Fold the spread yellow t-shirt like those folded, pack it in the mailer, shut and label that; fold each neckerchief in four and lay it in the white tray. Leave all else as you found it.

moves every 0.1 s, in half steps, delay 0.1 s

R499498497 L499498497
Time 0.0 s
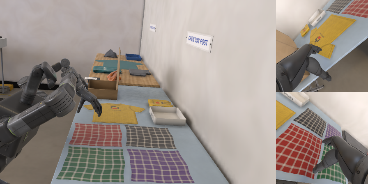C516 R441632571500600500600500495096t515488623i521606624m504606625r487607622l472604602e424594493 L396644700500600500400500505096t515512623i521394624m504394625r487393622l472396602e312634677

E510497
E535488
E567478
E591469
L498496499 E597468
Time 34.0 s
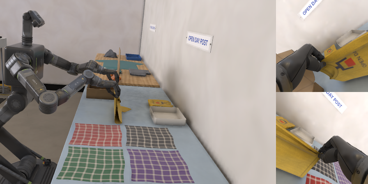C516 R472627636552585505585448508000t515537624i521551626m503550625r488547622l472549609e386623567 L464627719552585505415552491000t515463624i522450625m505450626r488453622l473451609e370619773

R456540499498500504500 L456542499500500502500
R458542499e477514482 L456542499500500504500
R458542499500500504500 L458540499500500504500
R456542499 L458540497500502504500
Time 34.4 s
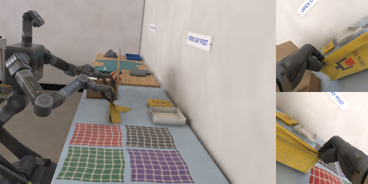C516 R464635635550586505586449509000t515537624i521551626m503550625r488547622l472549609e381627564 L456636719550586505414551491000t515463624i522450625m505450626r488453622l473451609e364622776

R456538497500500504500 L456540497500500504500
R456540497 L454540499500500504500
R456540497500500504500 L454538499500500504500
R454540497500500504500 L456538499500500504500e473508512
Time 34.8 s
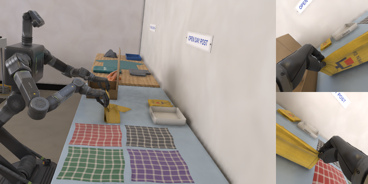C516 R455644635548587505587451508000t515537624i521551626m503550625r488547622l472549609e376630561 L447644718548587505413548491000t515463624i522450625m505450626r488453622l473451609e358626778

R454538497500500504500 L456538497500500504500
R456538499500500504500 L456538497
R456540497500500504500 L454540497500500504500
R456538497500500504500 L456540497500500504500
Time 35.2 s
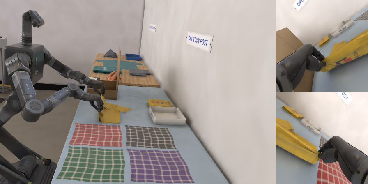C516 R446652634546589505588454509000t515537624i521551626m503550625r488547622l472549609e369633559 L439652717546589504412547491000t515463624i522450625m505450626r488453622l473451609e352628780

R456538497e473506486 L456540497500500504500
R454540499500500504500 L456540497500500504500
R454540497500500504500 L454538497500500504500
R458538497500500504500 L458536499500500504500
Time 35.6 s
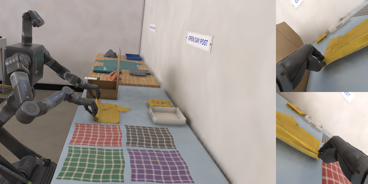C516 R437660633544590505589456509000t515537624i521551626m503550625r488547622l472549609e364635556 L430660717544590504411544491000t515463624i522450625m505450626r488453622l473451609e347631781

R466530497 L464530497e481504507
R476520498500500502500 L476522498500500502500
R486510499 L488512499
hold
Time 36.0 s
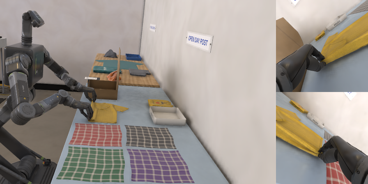C516 R431666633542590504590457509000t515537624i521551626m503550625r488547622l472549609e359637555 L423666716542590504410543491000t515463624i522450625m505450626r488453622l473451609e342632782

R500500500
L500498500
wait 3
R502500500 L502498500
hold
L502500500
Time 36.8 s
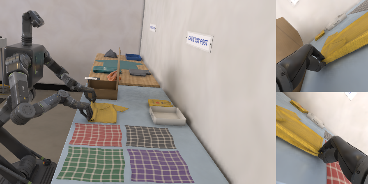C516 R431666633542591504590457509000t515537624i521551626m503550625r488547622l472549609e358637555 L423666716542591504410542491000t515463624i522450625m505450626r488453622l473451609e342633782

hold
hold
hold
R496500500500500502500 L494498500500500502500
R488500499500500504500 L488500499500500504500
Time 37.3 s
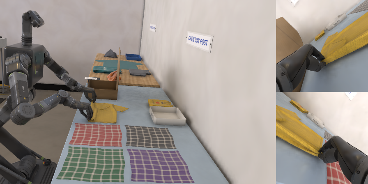C516 R431666633542591504590458509000t515537624i521551626m503550625r488547622l472549609e358637555 L423667716542591504410542491000t515463624i522450625m505450626r488453622l473451609e342633782

R480500497500500506500 L482500499500500506500
R476502496499500508500 L476500498499500508500
R476502496497500508500 L474500498499500508500
R476502498497500508500 L476502498501500508500
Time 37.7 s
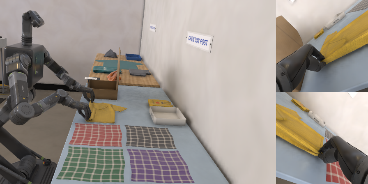C516 R427667632538592504592462509000t515537624i521551626m503550625r488547622l472549609e358637554 L419667716538592503408538490000t515463624i522450625m505450626r488453622l473451609e341632782

R480500499499500508500 L480500499500500506500
R486502499 L486500499500500506500
R492500499 L492500499
R496500500500500502500
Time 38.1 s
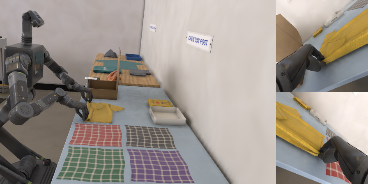C516 R423667632535594504593465509000t515537624i521551626m503550625r488547622l472549609e357636553 L416667715534594503407534490000t515463624i522450625m505450626r488453622l473451609e340632783

hold
hold
R502500500
Rt505536481i498479490m502491495r500503500l499502500 Lt505465482i497520490m499510494r500498500l499498500
Rt502516493i499496498m501504499r499511501l498508501 Lt502484493i499503498m499496498r500492500l497489501
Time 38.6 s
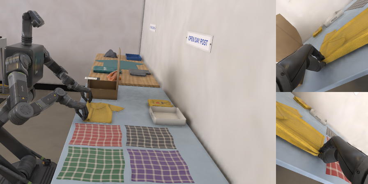C516 R423667632534594504594466509000t515537624i521551626m503550625r488547622l472549609e357636553 L415667715534594503407534490000t515463624i522450625m505450626r488453622l473451609e340632782

Rt500492499i500516500m501519501r499520501l499520501 Lt501508499i500483500m500485499r499474502l498477501
Rt500481500i500521500m500523501r500520500l500521500 Lt501518501i499478500m501481500r500475500l500479500
Rt500477501i500520499m501519499r501513499 Lt500523501i499480499m501484499l501487499
Rt500486501m500508499r501509499l501508499 Lt500513501i500488500m500489500l502492499
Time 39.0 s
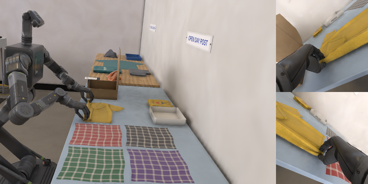C516 R423667632534594503594466509019t515531624i521564626m504567626r487565623l471567610e357636553 L415667715534594503407534490018t515469623i521436626m504436625r487431623l471431610e340632782

Rt500496500i500503499r500506499l501506499 Li500496500
Rm500499500
Ri500499500 Lt500503500
hold
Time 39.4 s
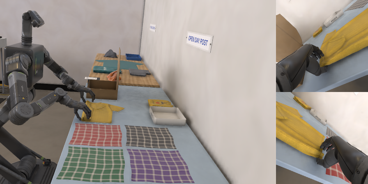C516 R423667632534594504594466509040t515520624i521574625m504575625r487575621l472577609e357636553 L415667715534594503407534490039t515479624i521425625m504426625r488425622l473423609e341632783

Rt500498501
Lt499503501
hold
Lt499504501
hold
R500498500 L500498502
R496480498 L496480504
R494458496500500502500e515482493 L492460503500500502500t499504500
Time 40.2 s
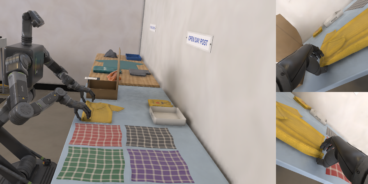C516 R423667632534594504594466509040t515519625i521574625m504574625r487575621l472577609e357636553 L415667715534594503406534490041t515481625i521425625m504426625r488425622l473423609e341632783

R494438496500500506500e525476494 L494440504500500506500t500501500
R500436496499500508500t500501499e532476498 L502434502499500508500t500498500
R514442497499500510500 L522438500499500510500
R532450498499500512500t500501500 L542448495499500512500
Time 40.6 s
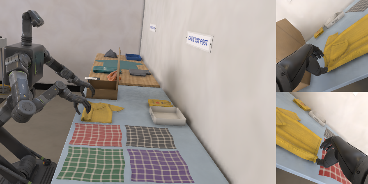C516 R422655631530595503595470509040t515519624i521574625m504574625r487575621l472577609e361632552 L414655716530595503405530490042t515482625i521425625m504425625r488425622l473423609e343628784

R552456502499500514500 L569456491499500514500e568482477
R566462503499500514500 L585462490499500514500
R574468504499500514500 L599468487499500514500
R574476505499500512500 L601476487499500512500
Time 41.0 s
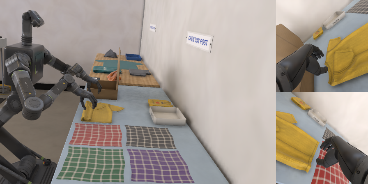C516 R433647631521598502597479509040t515519625i521574625m504574625r487575621l472577609e371629556 L428647714521598502403521490041t515481625i521425625m504425625r488425622l473423609e356625780

R570482505499500512500 L597482487499500512500
R564490505499500510500 L591490487499500510500
R560496504499500510500 L585498486499500508500e553484456
R556502504499500508500 L581502486499500508500
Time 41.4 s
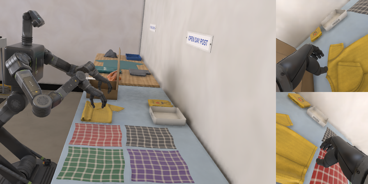C516 R446645633512599502599488510040t515519625i521574625m504574625r487575621l472577609e380626563 L447645712512599501401512490041t515481625i521425625m504425625r488425622l473423609e369623771

R554506504499500508500 L579506486499500508500
R554512504499500508500 L581510484499500508500
R554516504499500508500e528488528 L581516484500500506500
R552520504500500506500 L579522484500500506500
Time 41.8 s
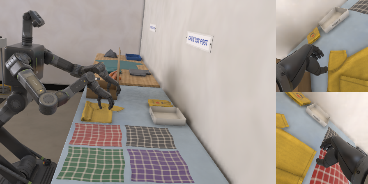C516 R457647634506600501599494510040t515519625i521574625m504574625r487575621l472577609e386625569 L464647709505600501401505490041t515481625i521425625m504425625r488425622l473423609e379620761

R540518503498500504500 L563522489500500504500
R526516504500500504500 L545516491500500504500
R512506503500500502500 L522508496
hold
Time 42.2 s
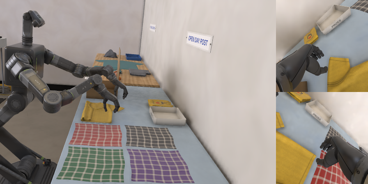C516 R465651635501600500599499510040t515519625i521574625m504574625r487575621l472577609e390624573 L476651707501600500400501490041t515481625i521425625m504425625r488425622l473423609e386617750

hold
hold
hold
R500498500 L498498502
hold
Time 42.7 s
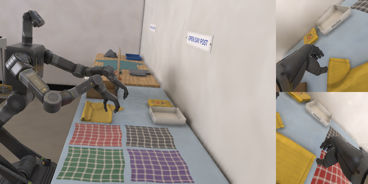C516 R465651635502600500599498510040t515519625i521574625m504574625r487575621l472577609e390624574 L476651707502600500400502490041t515481625i521425625m504425625r488425622l473423609e387617749

L496496504
hold
hold
hold
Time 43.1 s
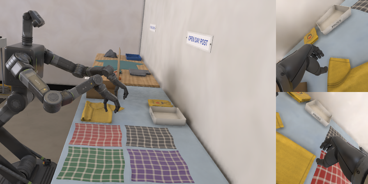C516 R465651634502600500599498510040t515519625i521574625m504574625r487575621l472577609e390624574 L476651707502600500401502490041t515481625i521425625m504425625r488425622l473423609e387617750

R500506502t500503500i500498500m500498500r500498500l500496500 L498506498t500496500i500503500m500503500r500503500l500502500
R502514504t500505499m500499500r500496500 L498516496t501495499i500502500m500501500l500503500
R506526506t501515497i500493499m500496499 L498526496t501487497i500506499m500503499
R508532507500500502500t500501500i501500500m499500500 L498532496t500497500i500502500m500501500
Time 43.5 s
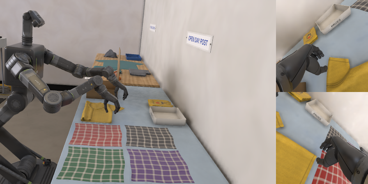C516 R466653635502600500599498510034t515523624i521572625m504573625r487572621l472574609e390624574 L476653707501600500400501490035t515477624i521428625m504427625r488428622l473425609e387617749

R506534506t501508498i500495499m500497499 L498536494t500494499i500504499m500502500
R504536504t499494502i500501501m500499501 L498536494t500506501i500498500m500500501
R502536502500500500500t499495501 L498534496
R500536502t499494501 L498534498i500498501
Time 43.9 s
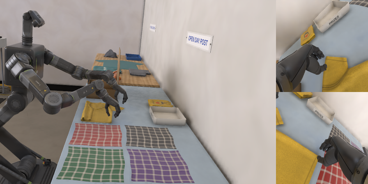C516 R467660636501600500600499510028t515527624i521569625m504571625r487571621l472573609e389627576 L476660706501600500400501490030t515474624i521430625m504428625r488428622l473426609e386620748

R500534502t500498500 L498534498e496508496
R498534500 L498534498
R498528500 L498528500
R498518500 L498518500
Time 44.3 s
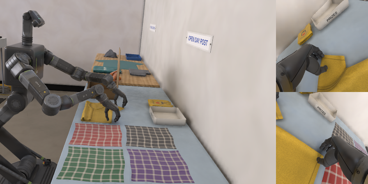C516 R467668636500600500600500510032t515523624i521571626m504571626r487571621l472573609e388629577 L476668705501600500401501490034t515478624i521429626m504428626r488428622l473426609e385623747

R498508500500500500500 L498508502
hold
hold
hold
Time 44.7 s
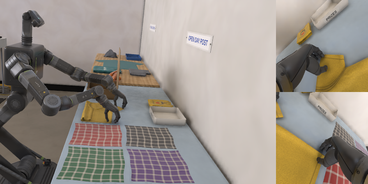C516 R467669636500600500599500510032t515523624i521571626m504571626r487571621l472573609e387630577 L476669705502600500401502490034t515478624i521429626m504428626r488428622l473426609e384623746

Rt500504501i500493500m500494500r500496500l500494500 Lt500496501i500506500m500506500r500505500l500505500
hold
Rt500505500i500493500m500494500r500496500l501494500 Lt500495500i500506500m500506500r500506500l500505500
Rt501507499i500493499m500494499r500496500l501495500 Lt500493500i500506500m500506500r500506500l500505500
R500506500t501507499i500493499m500494499r500496500l500495500 Li500506500m500506500r500506500l500505500
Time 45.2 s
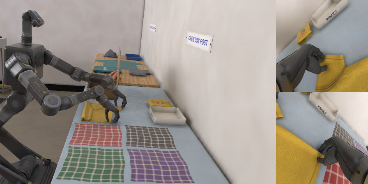C516 R467669636500600500599500510024t514525625i521564626m504565626r487567621l472567609e388630578 L476669705502600500400502490026t515475625i521434626m504434626r488433622l472431609e385623746

Ri500494500m500495500r500496500l500496500 Lt500494500i500507500m500506500r500506500l500505500
Rt500504500i500496500m500496500r500496500l500496500 Lt500493499i500507499m500506499r500506500l500505500
Rt500504500i500495500m500496500r500496500l500496500 Lt500493499i500507499m500506499r500506500l500505500
Rt500504500i500495500m500495500r500496500l500496500 Lt500494500i500506500m500506500r500506500l500506500
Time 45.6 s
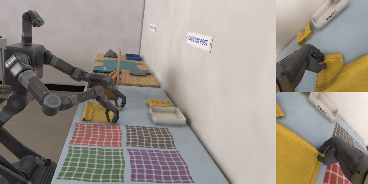C516 R468669636500600500599500510011t515531624i521556626m504558625r487562621l472562609e388630578 L476669705502600500401502490011t515469625i521443626m504442626r488441622l472437609e385623746

Rt500505500i500495500m500495500r500496500l500496500 Lt501495500i500504500m500505500r500506500l500506500
Rt500505500i500494499m500495500r500496500l500495500 Lt501495500i500505500m500505500r500506500l500506500
Rt500505500i500495499m500495500r500496500l500495500 Lt501493500i500506499m500506500r500506499l500506500
Rt500506500i500496499m500495500r500496500l500495500 Lm500505500l501506500
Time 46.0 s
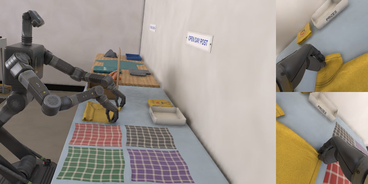C516 R468669636500600500599500510001t515535625i521550626m504552625r487557621l472556609e388630578 L476669705502600500401502490001t514464625i521448626m504448625r487449622l472445609e385623746

Rt501509497i499495498m500498499r500493500l500495500 Lt501489497i500507498m500503499
Rt503525490i498486494m501493496r500493500 Lt503472489i498515494m501507496r500501500
Rt505539480i497479489m501489494l501498500 Lt505459478i497523489m501511493
Rt506543477i496477488m501488494 Lt507456475i498525487m501512493
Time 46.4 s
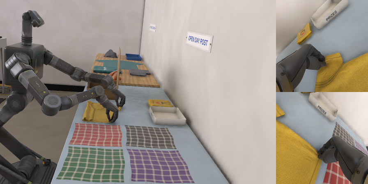C516 R468669636500600501599500510000t515536625i522548625m504549625r487550622l472550609e388630578 L476669705502600500401502490000t514463626i520449626m504451626r487453621l473451610e385623746

L498504502
hold
Rm501488493
hold
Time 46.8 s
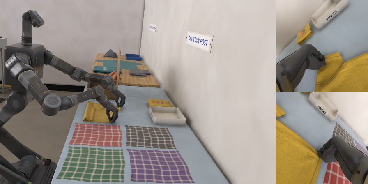C516 R468669636500600500599500510000t513539624i522547625m504550626r487547621l473549609e388630578 L476669705502600500401502490000t515461625i522448626m504452626r487453621l473451609e385623746

hold
R496498498500500498500 L496490500500500498500
R496490498500500494500 L494476500500500494500
R494484500501500490500 L490460501501500492500
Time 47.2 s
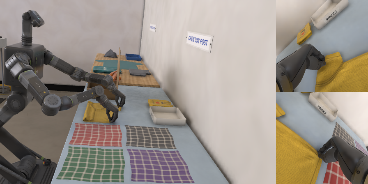C516 R468669636501600501599499510000t514539624i522547625m506550626r487547621l473549609e387630577 L476669705502600500401502490000t515461625i522448626m504452626r487453621l473451609e385623746

R490480499501500488500 L484452501501500490500
R486480501501500488500 L476448498501500488500
R488480499501500486500 L472452498501500488500
R488482499501500486500m499486493 L468456498501500490500
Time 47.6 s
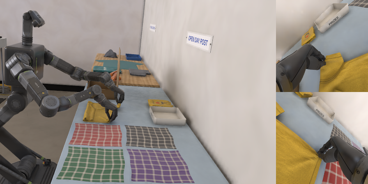C516 R467666636508600501599492510000t514539624i522546624m506551626r487547621l473549609e385631575 L474660705509600501401509490000t515461625i522448626m504452626r487453621l473451609e383623751

R486484499501500488500 L464460499501500490500
R484486499501500488500e489500483 L458464497501500490500e484500531
R482486499501500488500t507540478 L454468499501500488500
R480488499501500488500 L450472498501500490500
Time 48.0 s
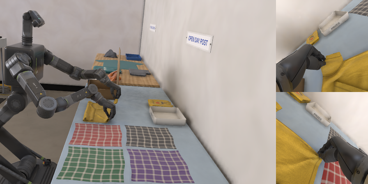C516 R465663636517599502598483510000t513540624i521546624m503550626r487547621l473549609e382632571 L467652704516599501402517490000t515460625i522448626m504452626r487453621l473451609e380624756

R480488499501500488500 L448476496501500490500
R480490499501500486500m503486492 L446480496501500490500
R480492501501500488500t508539477 L446486496501500490500
R478494498501500488500 L444492498501500488500
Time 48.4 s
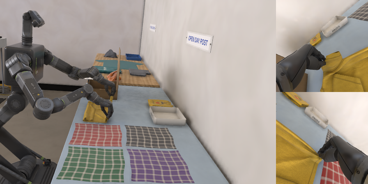C516 R461661635525597503596475510000t513541624i521546624m502550626r487547621l473549609e379633568 L458648703524597502403524490000t515460625i522448626m504452626r487453621l473451609e375625761

R478496498501500488500 L444498498501500488500
R480498499501500486500 L446504496501500490500e474512520
R480500501501500486500 L448508496501500490500
R482502499501500488500 L450514496501500490500
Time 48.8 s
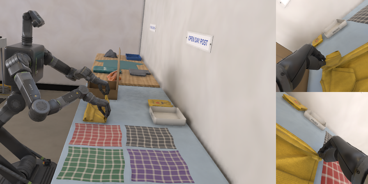C516 R458660635533594503594466510000t513541624i521546624m502550626r487547621l473549609e375635565 L447647703532595503406532490000t515460625i522448626m504452626r487453621l473451609e370629765

R482504499501500488500 L452520496501500490500
R484506499501502488500 L456524497503500490500
R484508499501500486500 L460528497503500488500
R486510499501500486500 L464534497501500488500
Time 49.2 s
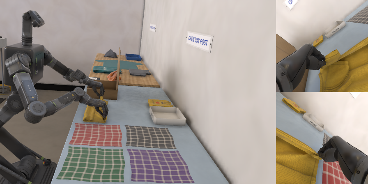C516 R455661635541591504590458509000t513541624i521546624m502550626r487547621l473549609e370637564 L439651702538592504408539491000t515460625i522448626m504452626r487453621l473451609e364632768

R488510499501500486500 L472538500501500490500
R490510501503500488500 L478540498501500490500e471516508
R492512501501500488500 L484540499501500490500
R494512500501500490500 L488534499501500490500
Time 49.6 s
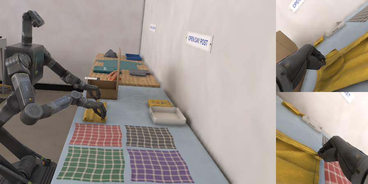C516 R453663635550587505586450509000t512541624i521546624m502550626r487547621l473549609e365640563 L433658701545589505411545491000t515460625i522448626m504452626r487453621l473451609e357637769

R496510500501500492500 L492528499500500494500
L498514502500500496500
hold
hold
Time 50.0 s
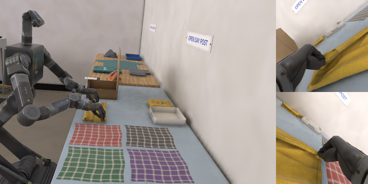C516 R452665634554584505584446508000t512541624i521546624m502550626r487547621l473549609e362642563 L431664701550587505414550491000t515460625i522448626m504452626r487453621l473451609e353639769

hold
hold
hold
L500498498
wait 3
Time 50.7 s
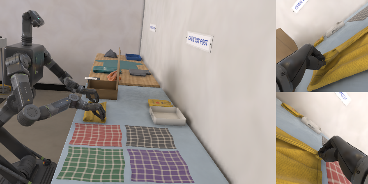C516 R452665634554584505584446508000t512541624i521546624m502550626r487547621l473549609e362642563 L432664701550587505414550491000t515460625i522448626m504452626r487453621l473451609e354639769

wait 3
R500498500500500504500t508538479i497481489 L500498500500500504500t506459477i496526487
R500498500499500510500t506526487i499493496m503494495r500506501l498506501 L500498500499500510500t504472486i498516493m500503496r499494501l498495501
R502496500499500516500t503501497i501510501m501510499r499518502l498517501e524482498 L502496500499500516500t501498497i499494500m499488500r499486501l497483501
R500494500499500520500t502482501i500522502m501516500r500521501l500523500 L500494502499500520500t499517499i497481500m500475502r499478500l499476500
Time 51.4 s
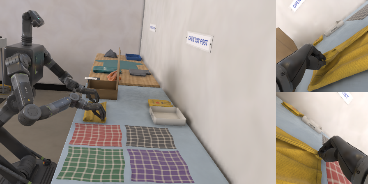C516 R452665634550586505586449508000t513543623i522547624m503552626r487551622l471553610e363641563 L432664701546589505412546491000t516459624i527449626m504450625r487449622l472448610e354639769

R500494500498500522500t502476501i498523500m501519499r501513499 L498494500498500522500t499522500i494484499m500480500r500484500l501482499
R498496502498500524500t501479502i498518500r501508499 L496494500498500522500t500520501i497484498m500488499r501491499l502492499
R498496502498500524500t500492500i499507499m501506499r500506499l501504499 L496494500498500522500t500508500i499493499r501494500l501497499
R498494500496500524500t500499500i500501500m500501500 L494494502499500520500t500501500i500497500m500499500r501496500
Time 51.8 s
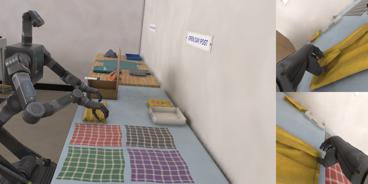C516 R452665634537593504593463509037t515521624i521573625m504572625r488570622l472573609e369638563 L431663701532595504406532491036t515479624i521429625m504428625r487430622l472427610e358637768

R494494500496500522500r500502500l500501500 L492494499497500520500t500499501e518486501
R490494499498500522500 L486494499499500520500
R484496499498500522500 L480492501499500520500
R480494499498500522500 L474492498499500518500
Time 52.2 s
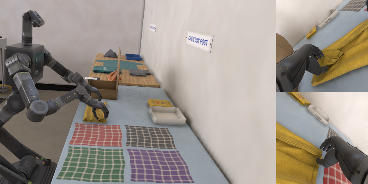C516 R450665634522598502597478510036t515521624i521572625m504572625r488573622l472575609e373635564 L429662701519598502402519490036t515479625i521428625m504427625r488427622l472426609e361634768

R474494498498500522500 L470492498499500518500
R474494498498500522500 L470492498499500518500
R476494498499498518500 L472490498499502514500
R480492499499496512500 L476488498499504510500
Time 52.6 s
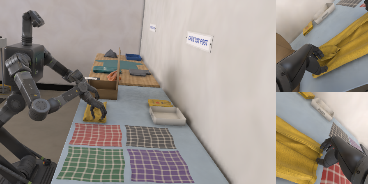C516 R445664634507600501599493510036t515521624i521572625m504572625r488573622l472575609e376633565 L423661700507600501401507490036t515479625i521428625m504427625r488427622l472426609e362634768

R480486497499494508500 L476486498499506508500
R482480495498494504500 L476484498500506506500
R484474495500494502500 L478482500500506504500
R484472495500494502500 L480482501500506502500
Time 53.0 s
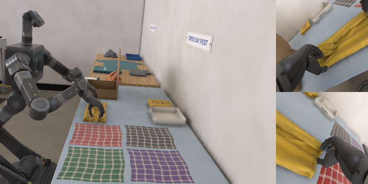C516 R441661633502600500599498514036t515521624i521572625m504572625r488573622l472575609e376632563 L418659700502600500400502494036t515479625i521428625m504428625r488427622l472426609e363633768

R488474495500496502500 L486484499500506502500
R490482497500496502500e505484490 L490488499
R496490498500498502500 L494492500
hold
